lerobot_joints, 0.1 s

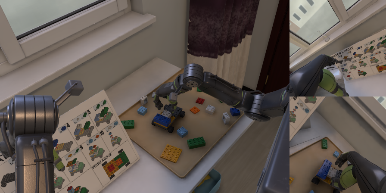R joints 25 30 -16 116 23 -94 27, 496 -241 91, 0 0 -100, 100 -4 0, 39, tips 15 20 124, 24 74 126, 6 74 125, -10 40 66, -21 39 60. L joints 95 48 -59 97 70 -98 42, 532 249 366, 0 0 -100, -100 0 0, 96, tips 15 12 123, 21 -106 124, 4 -106 125, -13 -107 122, -28 -104 102. Torso joints 373. Base. Camera 116 385 835, 45 -59 -67, -84 -53 -9
{"right_j1.pos": 24.7, "right_j2.pos": 29.6, "right_j3.pos": -15.9, "right_j4.pos": 115.5, "right_j5.pos": 22.8, "right_j6.pos": -94.0, "right_j7.pos": 27.3, "right_grip.pos": 41, "right_thumb_x.pos": 14.9, "right_thumb_y.pos": 19.7, "right_thumb_z.pos": 124.2, "right_index_x.pos": 23.6, "right_index_y.pos": 74.3, "right_index_z.pos": 125.6, "right_middle_x.pos": 6.0, "right_middle_y.pos": 74.1, "right_middle_z.pos": 125.3, "right_ring_x.pos": -9.7, "right_ring_y.pos": 40.2, "right_ring_z.pos": 65.9, "right_little_x.pos": -21.4, "right_little_y.pos": 38.7, "right_little_z.pos": 59.8, "left_j1.pos": 94.7, "left_j2.pos": 48.3, "left_j3.pos": -59.4, "left_j4.pos": 97.4, "left_j5.pos": 69.9, "left_j6.pos": -97.6, "left_j7.pos": 42.1, "left_grip.pos": 100, "left_thumb_x.pos": 15.1, "left_thumb_y.pos": 12.0, "left_thumb_z.pos": 123.1, "left_index_x.pos": 21.1, "left_index_y.pos": -105.6, "left_index_z.pos": 124.2, "left_middle_x.pos": 4.0, "left_middle_y.pos": -106.2, "left_middle_z.pos": 125.3, "left_ring_x.pos": -12.5, "left_ring_y.pos": -106.9, "left_ring_z.pos": 121.5, "left_little_x.pos": -28.1, "left_little_y.pos": -104.4, "left_little_z.pos": 102.2, "t1.pos": 372.8, "forward.pos": 0.0, "left.pos": 0.0, "turn_left.pos": 0.0}

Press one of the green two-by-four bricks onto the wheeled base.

{"right_j1.pos": 24.2, "right_j2.pos": 30.0, "right_j3.pos": -15.6, "right_j4.pos": 117.1, "right_j5.pos": 23.7, "right_j6.pos": -94.7, "right_j7.pos": 27.1, "right_grip.pos": 70, "right_thumb_x.pos": 14.9, "right_thumb_y.pos": 0.7, "right_thumb_z.pos": 124.2, "right_index_x.pos": 23.6, "right_index_y.pos": 92.3, "right_index_z.pos": 125.6, "right_middle_x.pos": 6.0, "right_middle_y.pos": 93.1, "right_middle_z.pos": 125.3, "right_ring_x.pos": -9.8, "right_ring_y.pos": 40.2, "right_ring_z.pos": 66.0, "right_little_x.pos": -21.2, "right_little_y.pos": 38.8, "right_little_z.pos": 59.9, "left_j1.pos": 94.7, "left_j2.pos": 48.3, "left_j3.pos": -59.4, "left_j4.pos": 97.4, "left_j5.pos": 69.9, "left_j6.pos": -97.6, "left_j7.pos": 42.1, "left_grip.pos": 100, "left_thumb_x.pos": 15.1, "left_thumb_y.pos": 12.0, "left_thumb_z.pos": 123.1, "left_index_x.pos": 21.1, "left_index_y.pos": -105.6, "left_index_z.pos": 124.2, "left_middle_x.pos": 4.0, "left_middle_y.pos": -106.2, "left_middle_z.pos": 125.3, "left_ring_x.pos": -12.5, "left_ring_y.pos": -106.9, "left_ring_z.pos": 121.5, "left_little_x.pos": -28.1, "left_little_y.pos": -104.4, "left_little_z.pos": 102.2, "t1.pos": 372.8, "forward.pos": 0.1, "left.pos": 0.0, "turn_left.pos": 0.0}
